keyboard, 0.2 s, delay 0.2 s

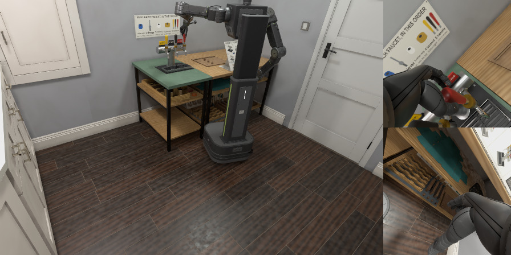R 683 855 2123, 20 98 -2, -41 10 91, 81, tips 13 -10 103, 18 89 104, 3 90 105, -11 90 102, -24 88 86. L -48 437 2338, 1 100 -2, 48 -2 -88, 37, tips 13 -14 104, 20 -64 105, 5 -64 105, -8 -34 56, -18 -34 49. Base. Camera 1515, 3 55 84, 100 -5 0

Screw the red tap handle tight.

L> little 0 1 1
